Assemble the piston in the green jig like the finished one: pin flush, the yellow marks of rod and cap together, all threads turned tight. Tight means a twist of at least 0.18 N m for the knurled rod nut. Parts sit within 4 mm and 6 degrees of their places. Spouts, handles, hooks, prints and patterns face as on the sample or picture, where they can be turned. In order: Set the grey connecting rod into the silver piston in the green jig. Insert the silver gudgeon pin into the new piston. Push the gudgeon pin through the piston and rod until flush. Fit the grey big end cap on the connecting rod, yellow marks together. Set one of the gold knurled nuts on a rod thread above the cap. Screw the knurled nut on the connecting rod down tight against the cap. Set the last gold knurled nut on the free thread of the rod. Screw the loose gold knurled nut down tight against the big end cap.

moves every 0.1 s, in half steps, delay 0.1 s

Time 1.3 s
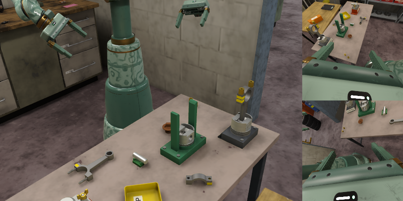C531 R423604531574567497463537415110e344529581 L533604580465557425417519553110e536551688

hold
R502498501
R507496496501504498500
R516490486500508494500e503504497
R529484477499514489500e504504493
R538476469498520485500e507506491
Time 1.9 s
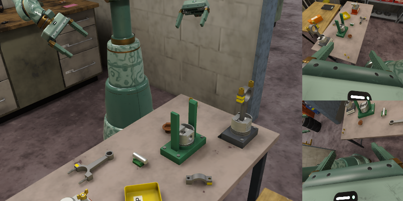C531 R425602529576565494461538416110e345529581 L533604580465557425417519553110e536551688

R546468461499526481500e509508490
R553462453503532476500e514510487
R553458444505538474500e515510485
R553452438506544471500e517512484
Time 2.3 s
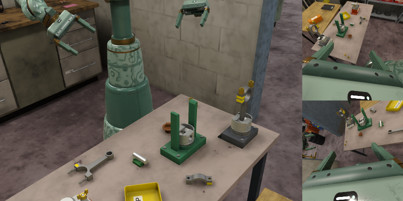C531 R435595520582553478451545426110e347531578 L533604580465557425417519553110e536551688

R550450435509548469500e518512482
R542450433515552469500e520512481
R534454433520556466500e521514477
R524462436522558467500e524512475
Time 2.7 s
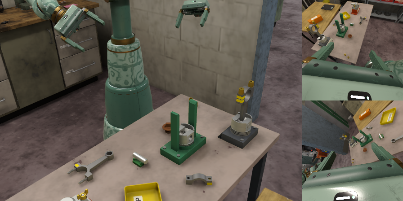C531 R445585506579537452440564451110e351534573 L533604579465557425417519553110e536551688

R514472442527558470500e526512474
R506482448530560473500e527510472
R497496460532560476500e527508470
R491506473535558481500e527506470
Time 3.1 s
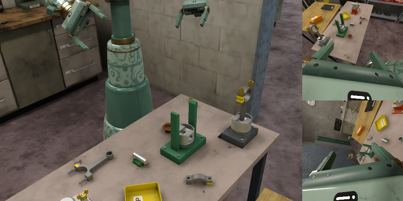C531 R448580493560534428445583493110e357536567 L533604579465557425417519553110e536551688

R488512484535556487500e528504468
R485516496535552493500e527500464
R484512506534548497500e525494461
R484504514533540501500e524488461
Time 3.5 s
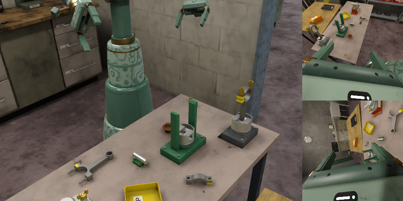C531 R445583491533550420459584535110e363536559 L533604579465557425417519553110e536551688

R486494519532532505500e520484460
R489488526531526509500e520480460
R488484528528520512500e517478461
R487482530525514515500e516478467
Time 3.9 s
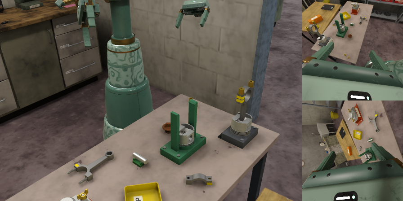C531 R443581496513568428468571562110e367531551 L533604579465557425417519553110e536551688

R487482530522510517500e513480470
R486482527518506516500e511482474
R487482525514502516500e508484479
R488482521513500514500e507484483
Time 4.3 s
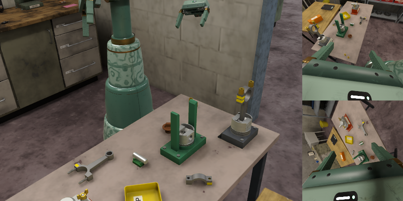C531 R440578501501578438466559573110e368528546 L533604579465557425417519553110e536551688

R489484516509500511500e506486485
R490488512508502508500e505492489
R493492509504500507500e504496493
Re503496497
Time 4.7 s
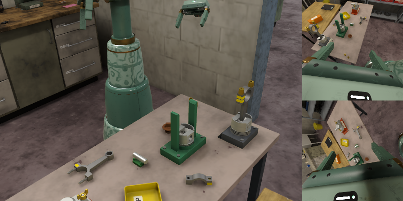C531 R438575505494583444461549578110e370525543 L533604579465557425417519553110e536551688

hold
hold
hold
B501498501
B505493505
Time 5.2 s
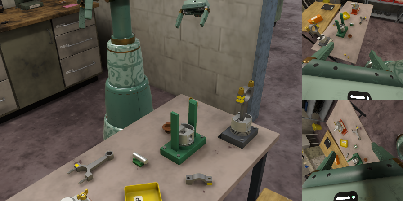C531 R438574506493583444460549578110e370525543 L533604579465557425417519553110e536551687

B510485511
B516477518
B521470523
B525464527
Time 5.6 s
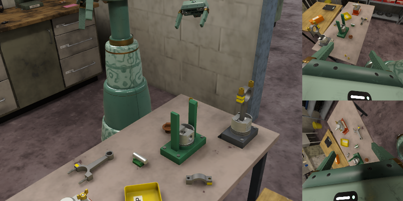C531 R439574500495583444458549576110e370525534 L532604576468556424416519550110e532551684

B529458531
B531455534
B532453535
B533453535
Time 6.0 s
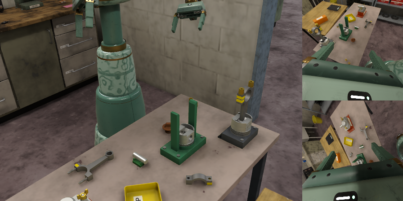C531 R444574476501583444450549571110e371525500 L528604562476557421411519541110e515551667

B532456534
B529459532
B526462529
B522467524
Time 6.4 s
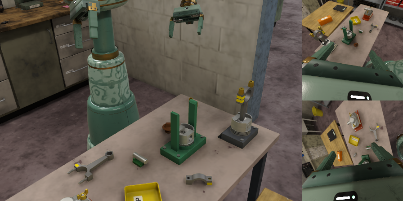C531 R450575454506583444443549566110e376525472 L526604548484557419407519532110e502551652

B517475518
B512483513
B506492507
hold
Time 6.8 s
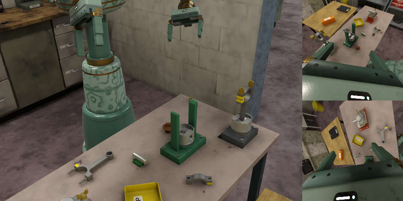C531 R454575443509583445440549564110e379525461 L525604540488557419406519528110e498551646

hold
hold
hold
hold
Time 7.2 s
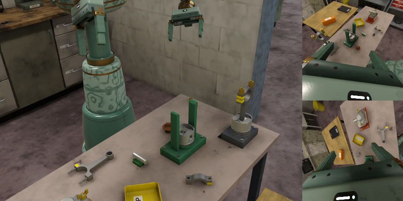C531 R455574444509583445440549563110e379525460 L525604542488557419406519527110e498551646

hold
hold
hold
hold
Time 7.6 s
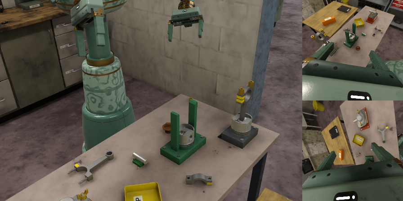C531 R455575443509583445440549563110e379525460 L525604541488557419406519528110e498551646

hold
R499502497 L498502499
R500508500e499512502 L500508500e510504504
R499518502e500524504 L500518500e517512506
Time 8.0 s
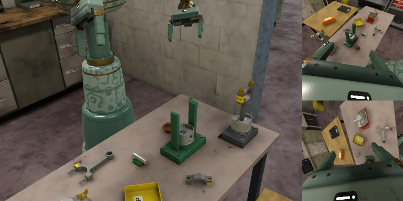C531 R455575443509583445440549563110e379526460 L525604541488557419406519527110e498551646

R501526503e501534503 L502526501e517520506
R500534500e501540503 L500534500e515528507
R500542500e498546503 L500540500e512534503
R500550500e500548504 L500548500e511538502
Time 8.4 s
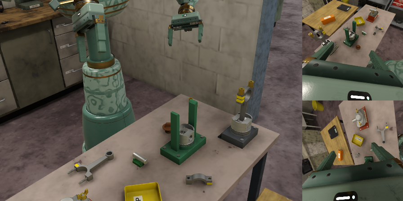C531 R455580444509583445440549563110e379532461 L525610541488557419406519527110e501555647

R500550500e500548504 L500550500e512538500
R500546500e500546504 L500546500e509538501
R500542500e499544502 L500542500e508538503
R499540502e499544502 L499540502e508538503
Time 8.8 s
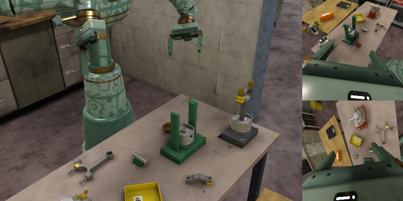C531 R455592443509583445440549563110e379544462 L525621541488557419406519527110e504565647

R499540502e499544502 L499542502e508538503
R500538500e500542500 L500538500e508538503
R500540500e500544500 L500540500e506538502
R500542500e499544502 L500542500e506538502
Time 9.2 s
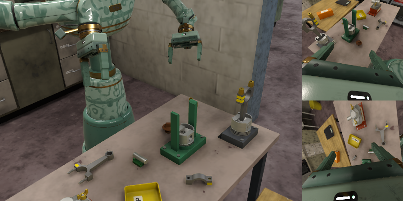C531 R455601443509583445440549563110e378554462 L525630541488557419406519527110e505573647

R500542500e499544502 L500542500e506538502
R500542500e499546502 L499542502e506540502
R500540500e500544500 L499540502e506538502
R499542502e500544500 L500542500e507538500
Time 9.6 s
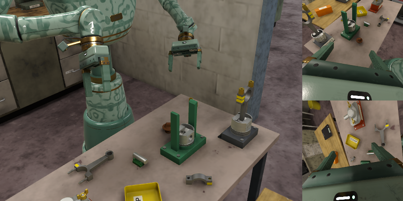C531 R455609443509583445440549563110e378561462 L525639541488557419406519527110e506580648

R500540500e500542500 L500540500e507538500
R500540500e500544500 L500540500e506538502
R500542500e500544500 L500540500e506538502
R500542500e499544502 L500542500e507538500
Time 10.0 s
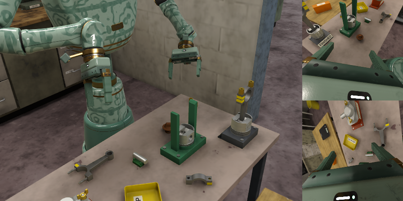C531 R455620444509583445440549563110e378573462 L525649541488557419406519527110e508590648

R500536500e500542500 L500536500e506536502
R499538502e500544500 L500538500e506538502
R499540502e500544500 L500540500e506538502
R500540500e500544500 L500540500e509536501
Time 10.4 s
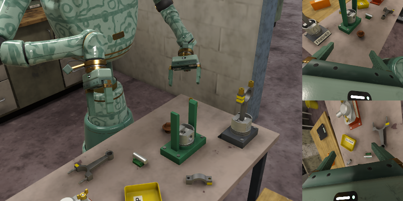C531 R455628444509583445440549563110e378583462 L525658541488557419406519527110e509598648

R500540500e500544500 L497540501e509536501
R500542500e500544500 L497542501e509536501
R498540499e500544500 L500540500e509536501
R498532499e500544500 L502532501e512534503
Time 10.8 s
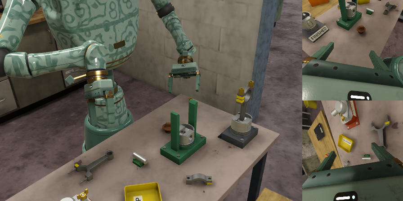C531 R455637444509583445440549563110e378592462 L525667541488557419406519527110e511606648

R500522500e501538498 L500522500e511528505
R499514502e500524500 L500514500e511516502
R500504500e499510502 L500506500e507504500
hold
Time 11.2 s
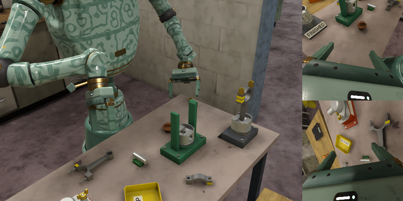C531 R455642443509583445440549563110e378598462 L525671541488557419406519527110e513610649

hold
hold
hold
R496506502506498499460
R492514502512496496460
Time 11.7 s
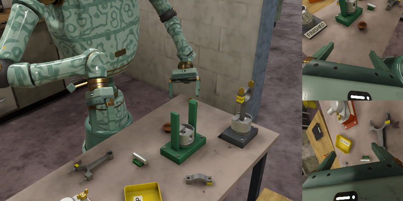C531 R455642443509583445440549563110e378598462 L525671541488557419406519527110e513610649

R485524502520494491460
R480530502528492489476
R477530502532492487500
R476530504535490486500
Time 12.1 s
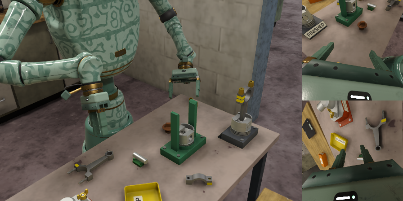C531 R452647444517590460439542568046e369590461 L525671541488557419406519527110e513610649

R476530504535490486500
R475530503535490486500
R475530503535490486500
R475528503535490486500
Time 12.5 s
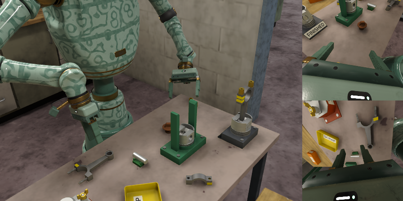C531 R446654444528595486438530572046e361581460 L525671541488557419406519527110e513610649

R476528504534492488500
R478530505534492488500
R480532506534490488500
R481530504532490487500
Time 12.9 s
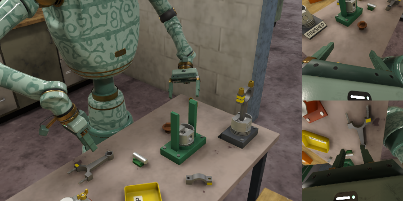C531 R441661445537592512435517574046e359579460 L525671541488557419406519527110e513610649

R486532508534490488500
R489534510534490488500
R494534510531490489500
R497536512527492491500
